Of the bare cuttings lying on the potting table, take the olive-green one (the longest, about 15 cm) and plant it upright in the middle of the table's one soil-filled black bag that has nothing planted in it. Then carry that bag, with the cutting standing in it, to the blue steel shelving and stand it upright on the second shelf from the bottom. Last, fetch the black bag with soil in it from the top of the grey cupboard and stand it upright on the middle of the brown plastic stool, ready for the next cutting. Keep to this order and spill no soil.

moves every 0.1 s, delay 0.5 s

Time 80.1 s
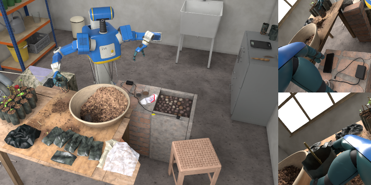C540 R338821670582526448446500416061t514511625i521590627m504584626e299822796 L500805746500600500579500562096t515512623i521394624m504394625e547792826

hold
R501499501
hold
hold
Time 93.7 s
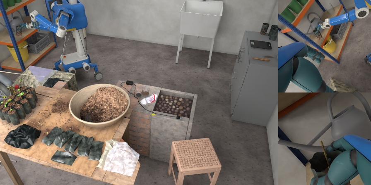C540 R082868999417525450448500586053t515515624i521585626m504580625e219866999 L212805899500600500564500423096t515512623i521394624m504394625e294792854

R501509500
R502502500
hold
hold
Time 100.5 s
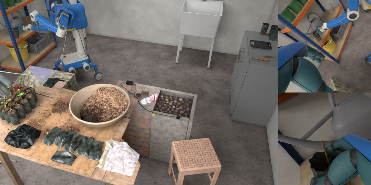C540 R068879999418529451449499586053t516515624i521585626m504580625e203862999 L212805899500600500564500423096t515512623i521394624m504394625e294792854

R496500495506500495500
R497499496505500496500
R498499498503500497500
hold
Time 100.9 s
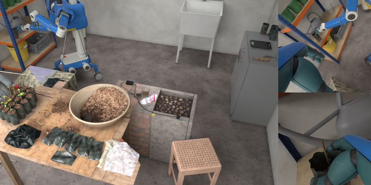C540 R066880999421540454448495585053t516515624i521585626m504580625e200861999 L212805899500600500564500423096t515512623i521394624m504394625e294792854

hold
R501498500
hold
hold
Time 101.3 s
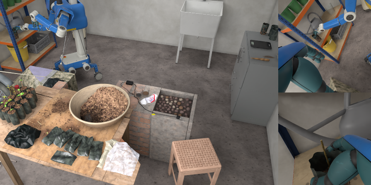C540 R064881999424549458448492585053t516515624i521585626m504580625e197860999 L212805899500600500564500423096t515512623i521394624m504394625e294792854

hold
R501499499
hold
hold
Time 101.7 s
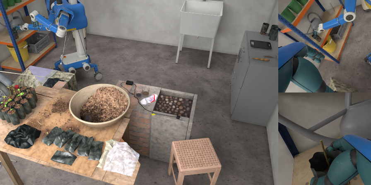C540 R064881999424550458448492585053t516515624i521585626m504580625e197860999 L212805899500600500564500423096t515512623i521394624m504394625e294792854

hold
hold
hold
hold
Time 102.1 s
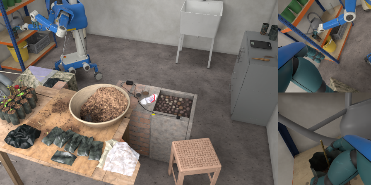C540 R064881999424550458448492585053t516515624i521585626m504580625e197860999 L212805899500600500564500423096t515512623i521394624m504394625e294792854

hold
Rt500504500m500495499
Rt499500500m500499500
Rt500498500i500502500m500502500
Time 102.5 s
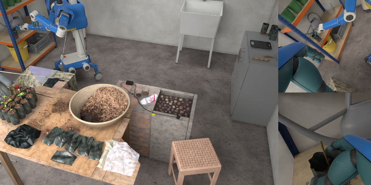C540 R064881999424550458448492585053t515515624i521585626m505580625e197860999 L212805899500600500564500423096t515512623i521394624m504394625e294792854

Rt500496500i500505500m500504500
Rt500488500i500511500m500512500
Rt501477499i500518498m500522499
Rt500481499i500513499m500517499
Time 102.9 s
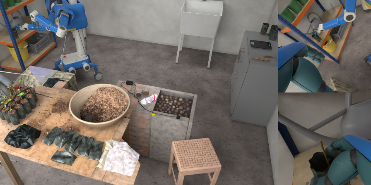C540 R064881999424550458448492585054t515514624i521585626m504580625e197860999 L212805899500600500564500423096t515512623i521394624m504394625e294792854

Rt500490500i500505500m500509500
hold
hold
R506498503
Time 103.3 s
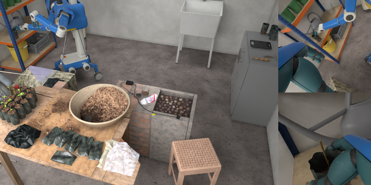C540 R064881999424550458448492585071t515505625i521593626m504589626e197860999 L212805899500600500564500423096t515512623i521394624m504394625e294792854

R515497508
R523496513
R528494516
R530494516
